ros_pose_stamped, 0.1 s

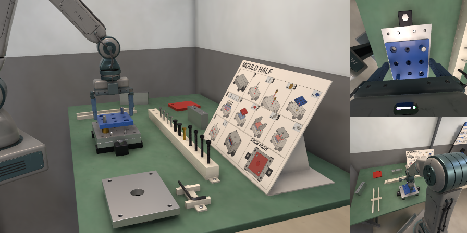R 399 -158 951, 0 1 -100, 91 -42 0, 110. Base. Camera -189 -1102 1263, 65 70 -29, 73 -68 -3
pose: {position: {x: 0.3991, y: -0.1580, z: 0.9507}, orientation: {x: -0.842, y: -0.540, z: -0.001, w: 0.003}}
gripper: {position: 0.1100}
base: {forward: 0.0000, left: 0.0000, turn_left: 0.000}

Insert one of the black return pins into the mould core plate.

pose: {position: {x: 0.4027, y: -0.1623, z: 0.9637}, orientation: {x: -0.830, y: -0.558, z: -0.001, w: 0.003}}
